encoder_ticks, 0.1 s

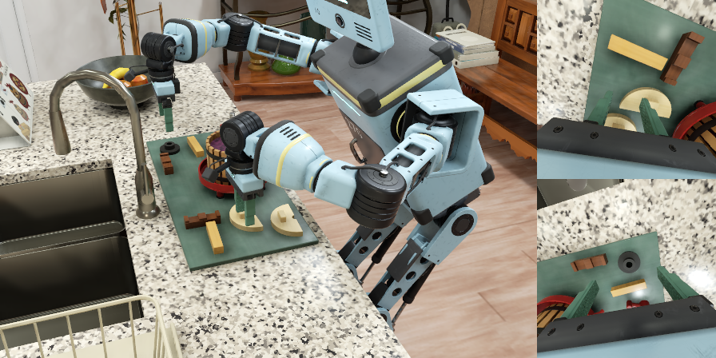R joints 135 31 -99 71 -76 95 -140, 612 -227 115, 0 1 -100, -1 -100 -1, 102. L joints 121 45 -81 101 -85 100 -118, 515 227 69, -1 -1 -100, 9 -100 1, 48. Torso joints 389. Base. Camera 801 1272 814, -27 -81 -52, -95 31 0
3588,2401,927,2852,1181,3127,450,102,3426,2556,1121,3192,1077,3183,702,48,389,0,0,2048

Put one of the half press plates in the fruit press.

3588,2402,927,2852,1181,3127,450,102,3432,2546,1124,3189,1081,3188,710,48,389,0,0,2048
